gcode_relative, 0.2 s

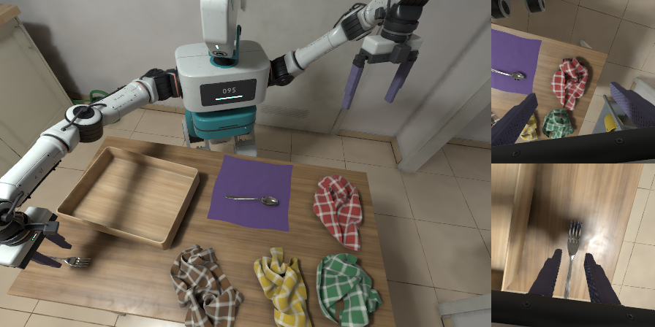R 549 -569 68, 0 0 -100, 92 -39 0, 40. L 433 331 369, 15 0 -99, 0 100 0, 128. Base. Camera 870 -169 800, -56 20 -80, 26 96 6

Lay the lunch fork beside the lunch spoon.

T1 G91 G1 X-0.4 Y-7.8 Z-15.9
